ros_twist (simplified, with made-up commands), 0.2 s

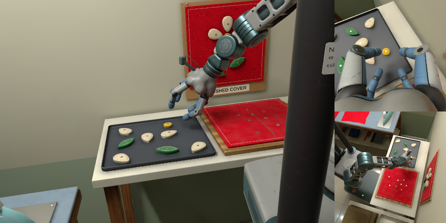R 518 328 63, 17 61 -77, 53 -72 -45, 69, tips 0 -44 157, 44 0 157, 0 44 157, -44 0 157. Camera -361 307 409, 92 8 -38, 5 -100 -8

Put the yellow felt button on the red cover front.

twist: {linear: {x: 0.007, y: 0.073, z: -0.016}, angular: {x: 0.00, y: 0.00, z: 0.00}}
gripper: {position: 0.070}
thumb: {thumb_x: 0.000, thumb_y: 0.000, thumb_z: 0.000}
index: {index_x: 0.000, index_y: 0.000, index_z: 0.000}
middle: {middle_x: 0.000, middle_y: 0.000, middle_z: 0.000}
ring: {ring_x: 0.000, ring_y: 0.000, ring_z: 0.000}
